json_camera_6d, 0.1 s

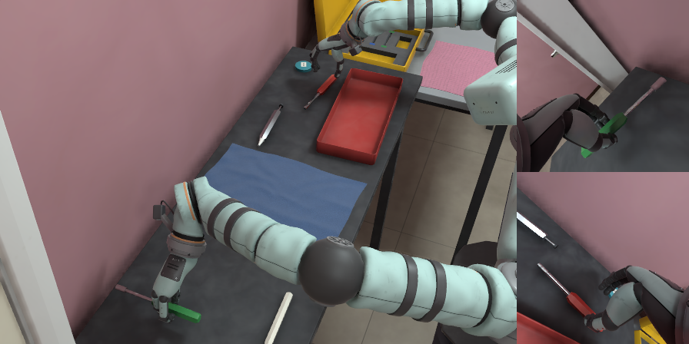R 175 -261 1657, -1 74 67, -85 -36 38, 45, tips 13 10 105, 18 68 105, 4 69 105. L -154 238 1125, -1 74 67, 39 -62 69, 13, tips 13 -24 105, 18 -50 106, 3 -51 105. Base. Camera 978, 1 -74 -67
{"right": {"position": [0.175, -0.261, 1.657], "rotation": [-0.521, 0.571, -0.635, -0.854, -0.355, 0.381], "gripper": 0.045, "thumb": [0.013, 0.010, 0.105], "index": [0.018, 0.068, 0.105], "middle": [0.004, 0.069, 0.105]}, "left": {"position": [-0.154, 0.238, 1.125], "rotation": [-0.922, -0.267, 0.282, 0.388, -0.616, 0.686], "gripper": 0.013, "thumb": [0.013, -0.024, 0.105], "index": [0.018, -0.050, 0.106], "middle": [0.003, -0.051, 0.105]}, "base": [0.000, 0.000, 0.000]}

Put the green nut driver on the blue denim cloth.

{"right": {"position": [0.176, -0.261, 1.657], "rotation": [-0.521, 0.571, -0.635, -0.854, -0.356, 0.380], "gripper": 0.046, "thumb": [0.013, 0.010, 0.105], "index": [0.018, 0.068, 0.106], "middle": [0.004, 0.068, 0.105]}, "left": {"position": [-0.129, 0.200, 1.129], "rotation": [-0.842, -0.366, 0.397, 0.539, -0.565, 0.624], "gripper": 0.000, "thumb": [0.015, -0.043, 0.099], "index": [0.017, -0.036, 0.101], "middle": [0.004, -0.047, 0.103]}, "base": [0.000, 0.000, 0.000]}
